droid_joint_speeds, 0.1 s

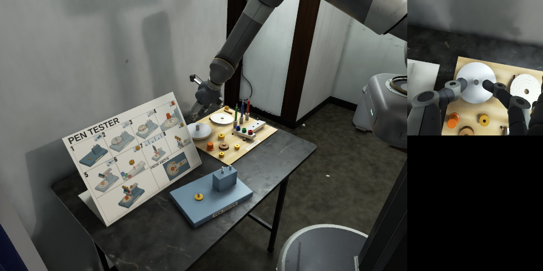R joints 10 57 -3 93 -11 3 107, 741 -160 113, 43 -14 -89, -31 -95 0, 29, tips 0 -28 176, 30 125 157, 0 25 178, -30 125 157. Torso joints 872. Base. Camera 368 853 745, 27 -78 -57, -95 -32 -1

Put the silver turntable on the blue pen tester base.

[0.01, 0.22, -0.01, -0.12, 0.06, -0.13, 0.00, 0.81, 0.000, 0.000, 0.000, 0.000, 0.000, 0.000, 0.000, 0.000, 0.000, 0.000, 0.000, 0.000, 0.000, 0.000, 0.000, 0.00]
